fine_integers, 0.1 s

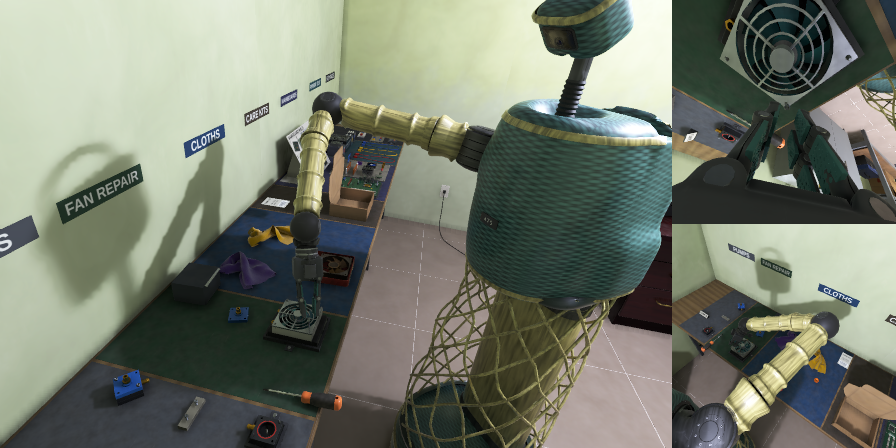R 652 -124 124, 9 46 -89, -99 17 -1, 22. Base. Camera 941 659 858, -36 -80 -48, -92 38 6
65229,-12352,12383,-17650,20898,4264,2182,0,0,0

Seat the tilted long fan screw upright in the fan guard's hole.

65243,-12299,11656,-17148,20691,4673,2184,4,0,2
